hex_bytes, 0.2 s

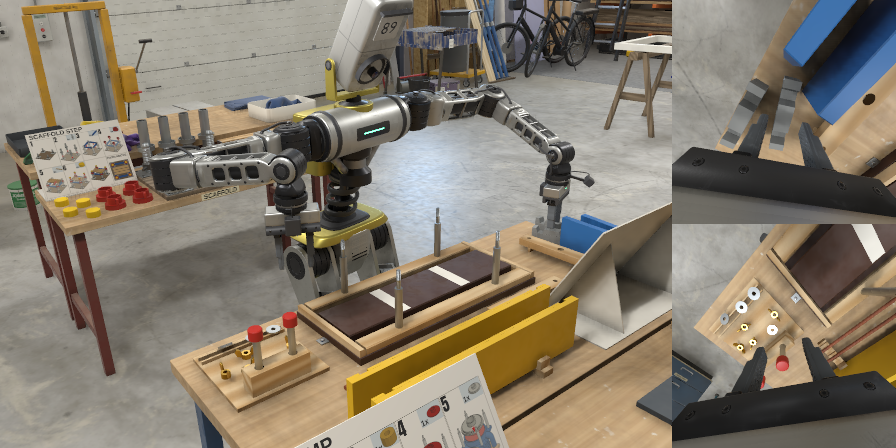R -112 573 1169, 0 100 -1, 100 0 9, 50. L 612 737 1699, 0 100 0, -56 0 -83, 44. Base. Camera 1604, -2 39 92, 100 5 0

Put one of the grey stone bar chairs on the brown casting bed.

8008008008008008008BD7FD7FB82D8008008009A0800800800
